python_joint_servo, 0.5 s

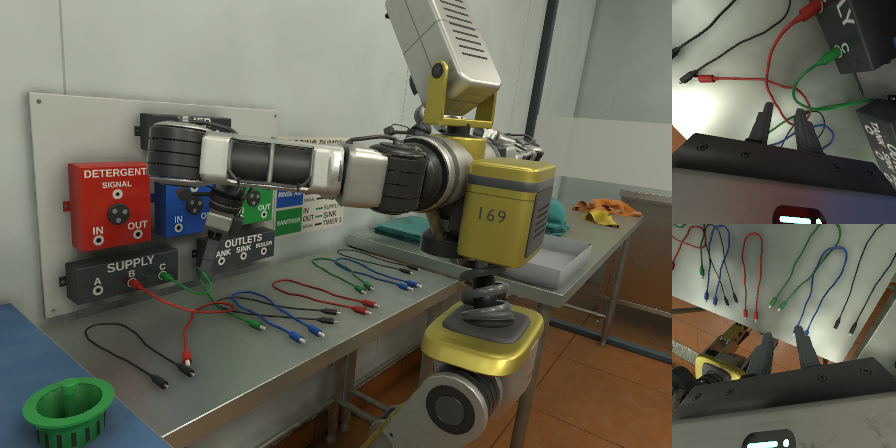R joints 83 96 -60 129 117 -89 13, 299 -308 279, 13 34 -93, 42 -87 -26, 30. L joints 95 46 -103 109 -104 83 -73, 459 215 133, 19 16 -97, 67 -74 1, 30. Torso joints 378. Base. Camera -264 831 460, 54 -81 -24, -82 -57 8
right.servo_j([1.445, 1.677, -1.048, 2.247, 2.043, -1.558, 0.235])
right.gripper.move(0.030)
left.servo_j([1.655, 0.805, -1.800, 1.900, -1.818, 1.452, -1.282])
left.gripper.move(0.030)
torso.move(0.378)
base.move(0.000, 0.000, 0.000)

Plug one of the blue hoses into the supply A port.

right.servo_j([1.447, 1.676, -1.046, 2.246, 2.045, -1.561, 0.235])
left.servo_j([1.588, 0.862, -1.727, 2.039, -1.645, 1.489, -0.378])
